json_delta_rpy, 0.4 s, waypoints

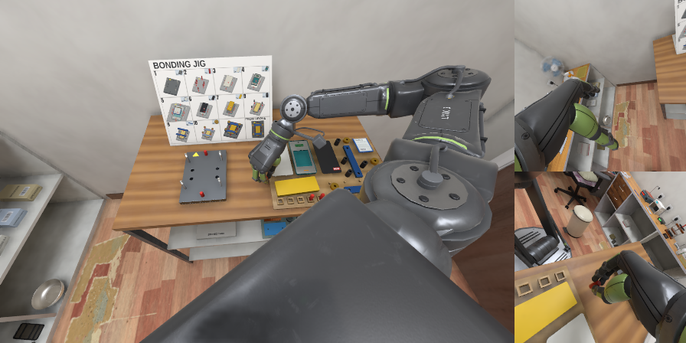R 311 -250 82, -1 -1 -100, -10 99 0, 4, tips 15 36 124, 24 55 126, 6 56 126, -10 40 60, -21 40 54. L 402 368 478, 0 0 -100, -100 0 0, 96, tips 15 12 123, 21 -106 124, 4 -106 125, -13 -107 122, -28 -104 102. Base. Head -37 56. Camera 78 -42 581, 45 -33 -83, -60 -80 0

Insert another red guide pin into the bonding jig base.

{"right": {"position": {"x": 82.1, "y": 61.5, "z": 2.0}, "rotation": {"roll": 0.0, "pitch": -0.2, "yaw": -8.7}, "grip": 0.00, "thumb": {"thumb_x": 0.0, "thumb_y": 8.0, "thumb_z": -3.0}, "index": {"index_x": -1.0, "index_y": -4.0, "index_z": -2.0}, "middle": {"middle_x": -0.9, "middle_y": -5.0, "middle_z": -2.0}, "ring": {"ring_x": 0.0, "ring_y": 1.0, "ring_z": -2.0}, "little": {"little_x": 0.0, "little_y": 1.0, "little_z": -2.0}}, "left": {"position": {"x": 0.1, "y": 0.4, "z": -0.1}, "rotation": {"roll": -0.1, "pitch": 0.0, "yaw": 0.0}}, "base": {"forward": -0.1, "left": 0.0, "turn_left": 0.0}}
